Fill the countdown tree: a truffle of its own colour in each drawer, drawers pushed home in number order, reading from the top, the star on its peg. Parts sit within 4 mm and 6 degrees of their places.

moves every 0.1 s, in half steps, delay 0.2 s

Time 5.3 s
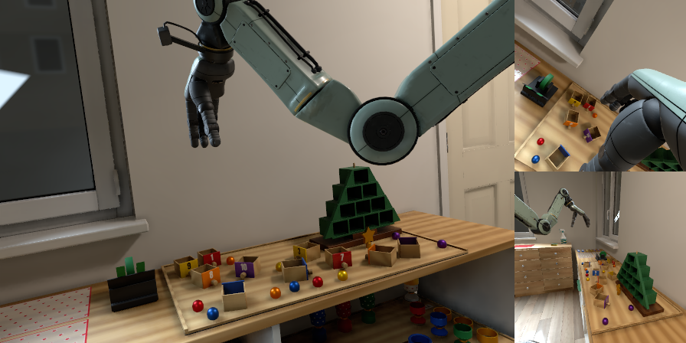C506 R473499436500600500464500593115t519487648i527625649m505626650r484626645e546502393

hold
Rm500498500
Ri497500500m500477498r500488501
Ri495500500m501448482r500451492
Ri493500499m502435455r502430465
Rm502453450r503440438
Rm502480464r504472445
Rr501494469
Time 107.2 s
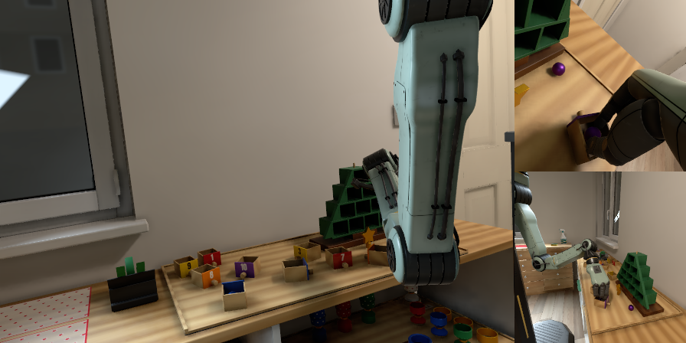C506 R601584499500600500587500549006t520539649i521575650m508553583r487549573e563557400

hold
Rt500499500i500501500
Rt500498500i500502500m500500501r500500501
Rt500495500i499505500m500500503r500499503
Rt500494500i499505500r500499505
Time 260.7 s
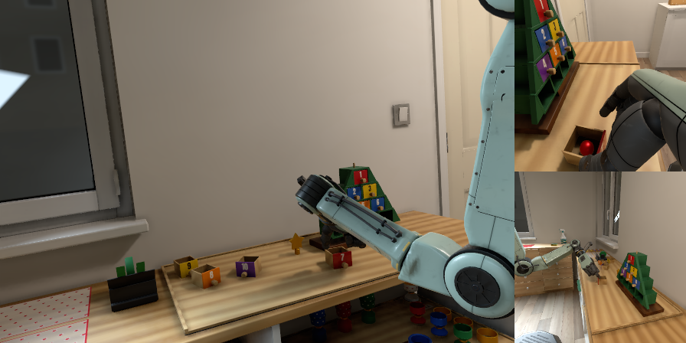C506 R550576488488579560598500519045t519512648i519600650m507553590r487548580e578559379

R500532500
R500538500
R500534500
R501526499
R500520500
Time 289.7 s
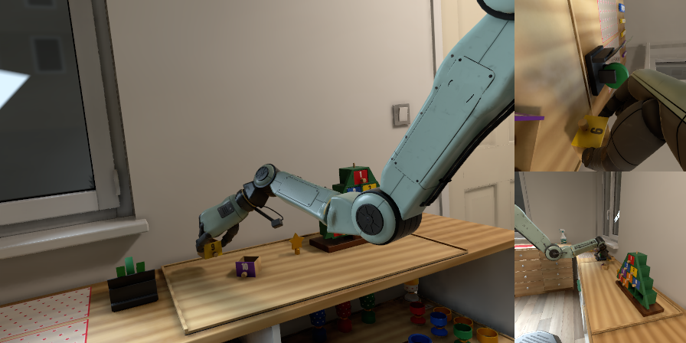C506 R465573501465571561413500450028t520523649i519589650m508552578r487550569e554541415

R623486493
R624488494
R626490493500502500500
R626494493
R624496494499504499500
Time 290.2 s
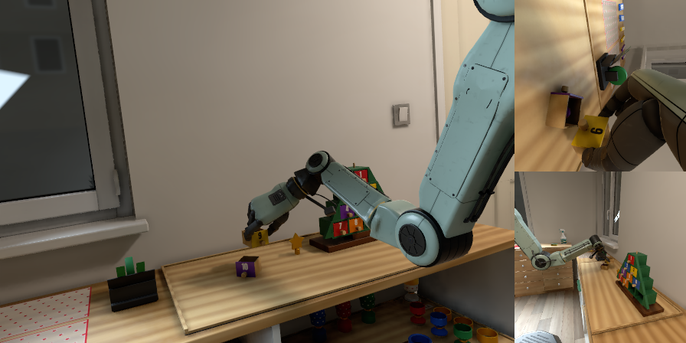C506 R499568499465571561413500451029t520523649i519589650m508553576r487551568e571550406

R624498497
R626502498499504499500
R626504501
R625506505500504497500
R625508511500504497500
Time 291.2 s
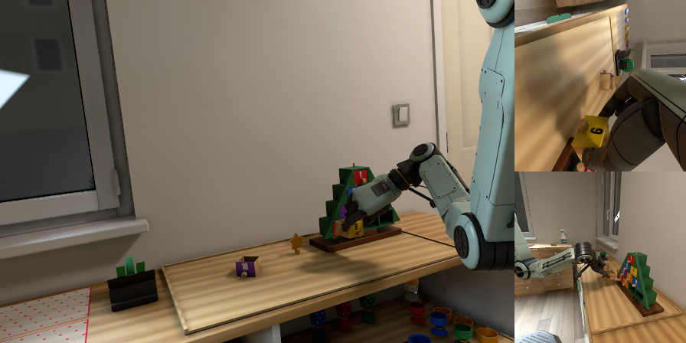C506 R567570501469571564410499457029t520523649i519589650m508553576r487551568e594554401

R602516552500506497500
R580512551
R555508547501504499500
R524504538
R501500528
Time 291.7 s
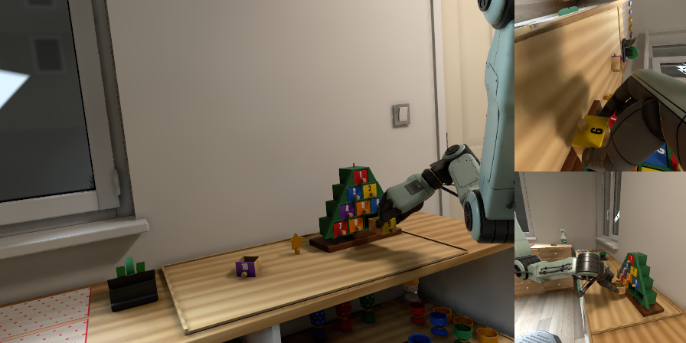C506 R594574514471571564408499460029t520523649i519589650m508553576r487551568e606547413

R494500516
hold
R500498500
hold
hold
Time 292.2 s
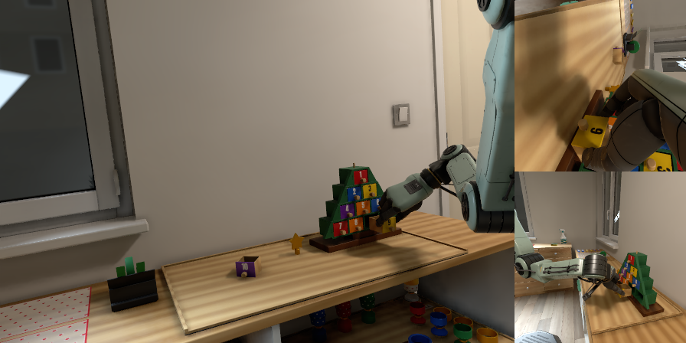C506 R595574519473571565408500461029t520523649i519589650m508553576r487551568e608544418

hold
R499500510499500499500
R498500520
R496500526499500499500
R493502526
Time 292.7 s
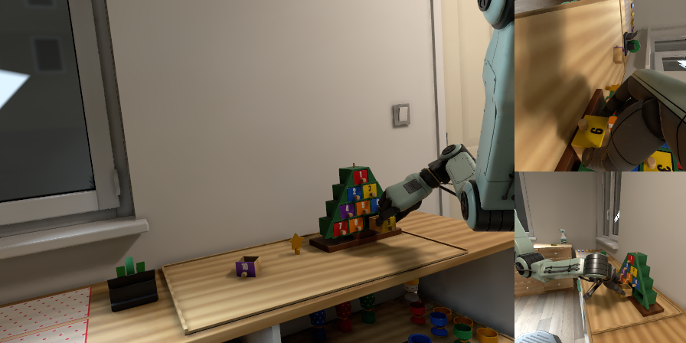C506 R595574521473571565408501461029t520523649i519589650m508553576r487551568e608543419

R490498526
R487498529
R486500533t499539488m500501500r500501499
R487502535
R489502530
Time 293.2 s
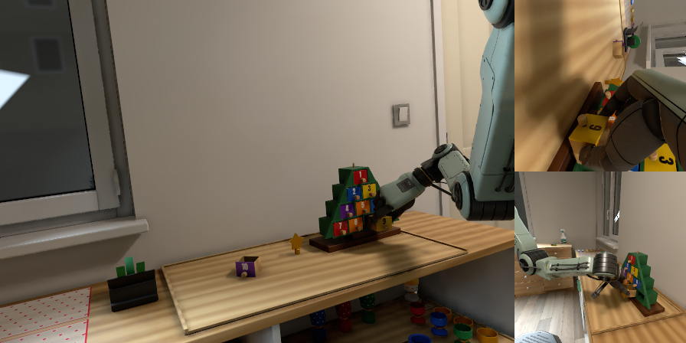C506 R593574527474572564408500461029t524523649i519589650m508553576r487551568e608539425

R488502525t496539488i507460487
R489502515
hold
hold
hold
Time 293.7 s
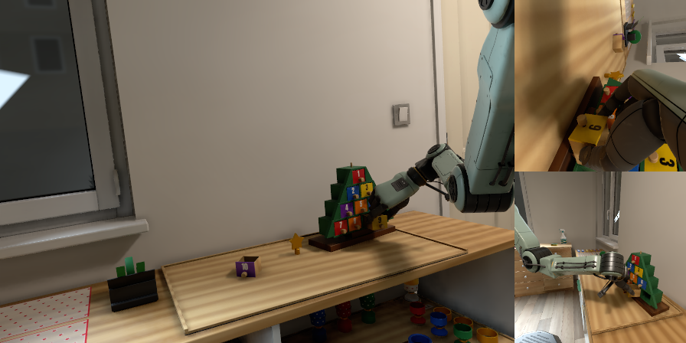C506 R591575532474572564407501462030t524523649i521589650m508554576r487552567e608536429

hold
R496502502
R498502496
R500500492
R502500489
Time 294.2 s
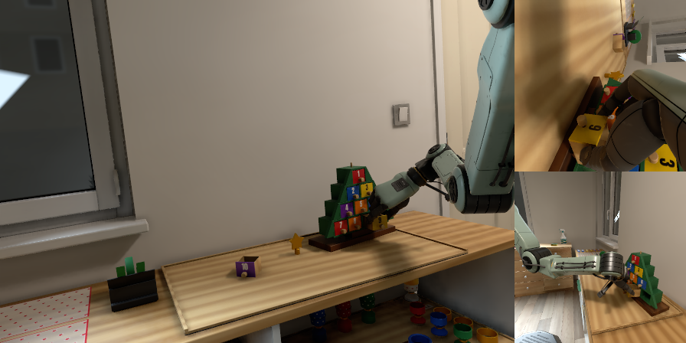C506 R591575532474572565407501462030t522523649i521589650m508554576r487552567e608537428

R505500486
R503498484
R505498486
R505498486
R505500486t507538489
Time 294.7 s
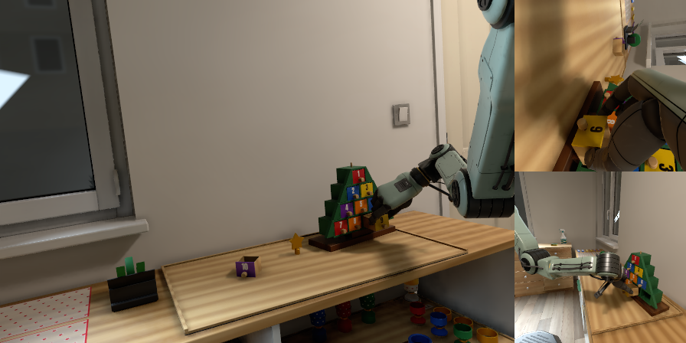C506 R592574529474572564408501461029t515524648i522589650m508554576r487552567e608538426

R505500486
R506498487t509538489
R506498487
R505500486
R505500486
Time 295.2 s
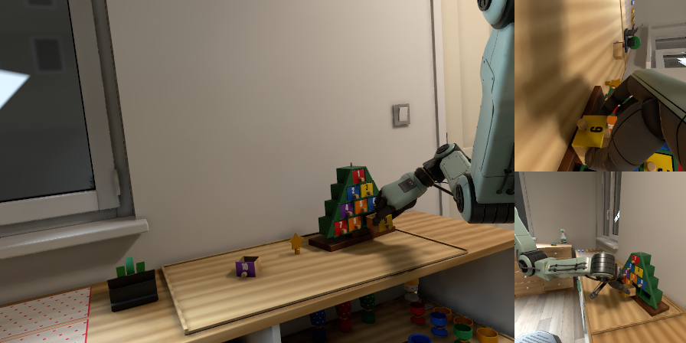C506 R594574525474572564408501461029t516523648i522589650m508554576r487552567e608541423

R502500486t508539488
R501500487500500503500
R502498486
R502498486
hold
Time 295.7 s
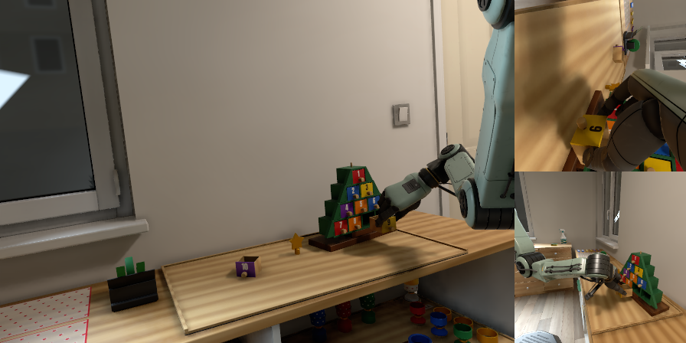C506 R595574521473571564408500461029t519523649i522589650m508554576r487552567e608543420

hold
R500500500
hold
R500500497
R502500489t507539488i504461487
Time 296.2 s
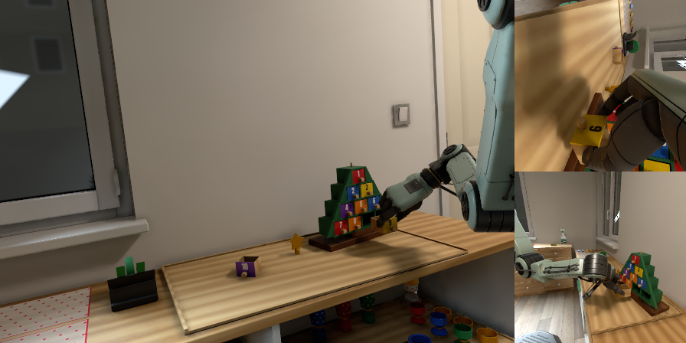C506 R595574519473571564408500461029t519523649i522589650m508554576r487552567e608544419

R506500476500498500500
R499504456501494501500
R491508438501492501500
R485510424500488500500
R482514422500484500500
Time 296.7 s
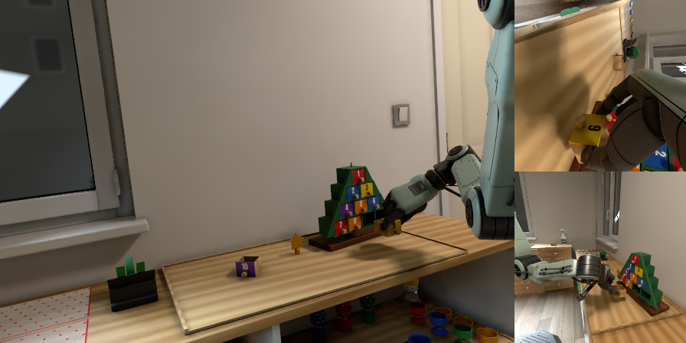C506 R595575512471571564409500459030t521523649i525589650m508554576r487552567e608546414

R481524437499486501500
R484534458
R491534481
R495528493t507539488
R499520499
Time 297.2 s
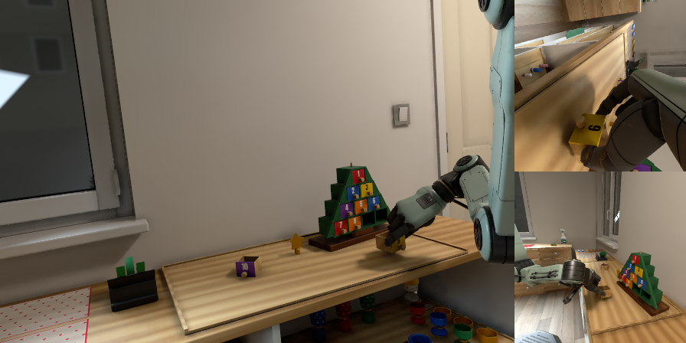C506 R590581496465571561413499451030t521523649i525589650m508554576r487552567e604553402

R500516500
hold
hold
R500502500
hold
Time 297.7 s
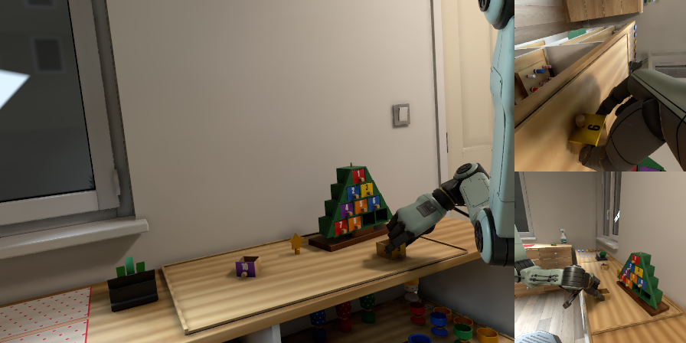C506 R590585495464571561413499450030t524523649i525589650m508554576r487552567e603553401

Rt503531492i500468490
Rt501511498i499489498
Rt500499500i501500500
Ri502501500
Rt501500500i502500500
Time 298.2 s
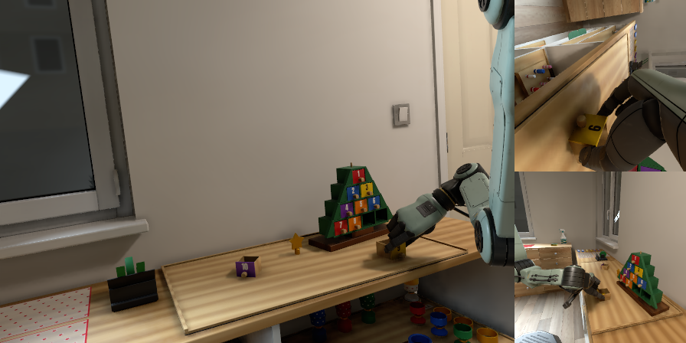C506 R590585495464571561413499450031t523522649i523589650m508554576r487552567e603553401

Rt501500500i501500500
Rt501498500i501502500
Rt499493500i499507500m500499504r500499504
Rt497489500i496512500m500498508r500497507
Rt497489500i496513500m500498509r500497509
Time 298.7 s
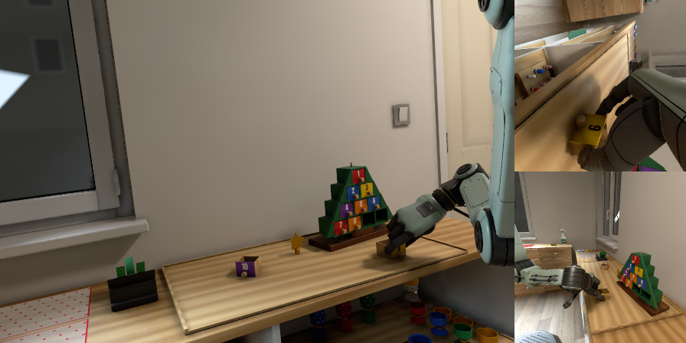C506 R590586495464571561413499450035t524519649i525593650m508554576r487552567e603553401

Rt497494500i496508500m500499508r500498508
Ri498502500m500500505
Ri499498500m500501504r500500503
hold
R500498500m500500501r500500501
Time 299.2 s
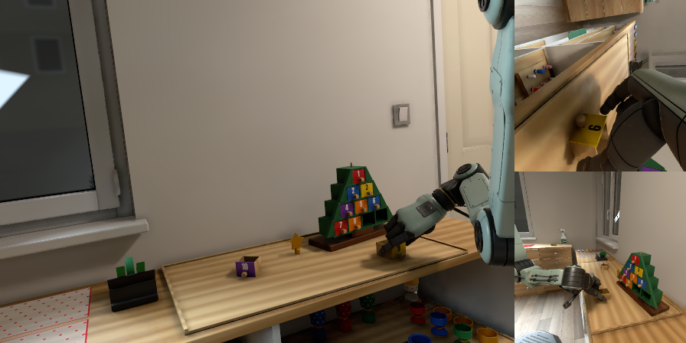C506 R590586495464571561413499450052t520508649i520606650m508552588r487548578e603553401

R500492500
R500482500500498500500
R500466500
R500454500
R500458500
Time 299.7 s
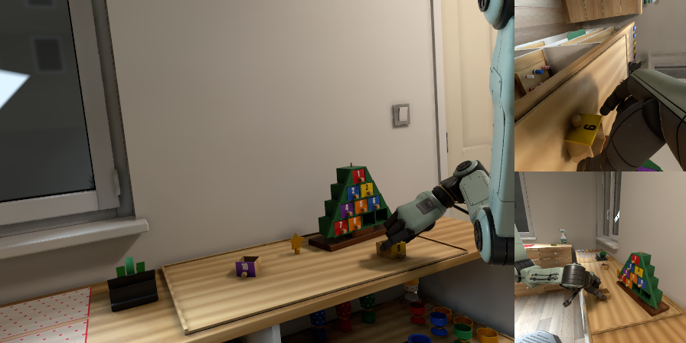C506 R590583495464571560414499450051t520508649i520604650m508552589r487548579e603553401

R500470500
R500484500500500500500
hold
hold
hold
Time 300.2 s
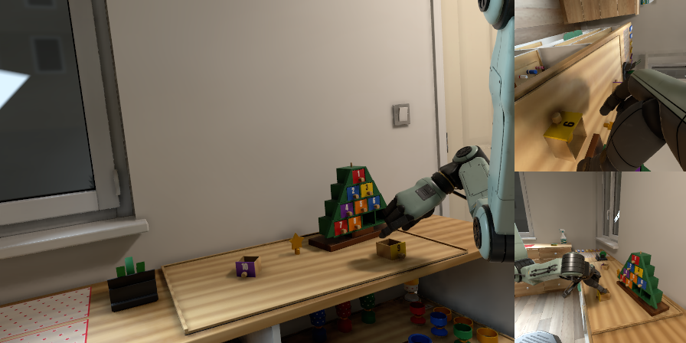C506 R590574495464571560414499450051t520508649i520604650m508552589r487548579e604552403

hold
hold
hold
hold
R500494500499506499500t500503500i500499500
